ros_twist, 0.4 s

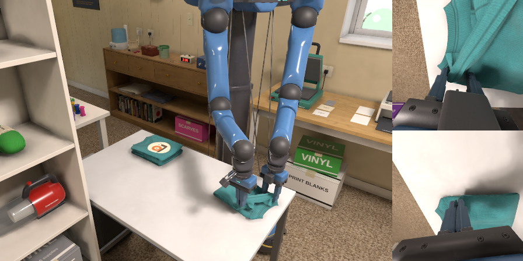R 550 -248 64, 3 6 -100, -84 -54 -5, 5. L 504 -96 28, 1 -2 -100, -88 -48 0, 42. Base. Camera 1329 -667 823, -84 26 -47, 28 96 2

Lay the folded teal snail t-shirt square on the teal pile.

right_twist: {linear: {x: 0.000, y: 0.000, z: 0.000}, angular: {x: 0.00, y: 0.00, z: 0.00}}
right_gripper: {position: 0.004}
left_twist: {linear: {x: 0.000, y: 0.001, z: 0.000}, angular: {x: 0.00, y: -0.01, z: 0.00}}
left_gripper: {position: 0.032}
cmd_vel: {linear: {x: 0.000, y: 0.000}, angular: {z: 0.000}}
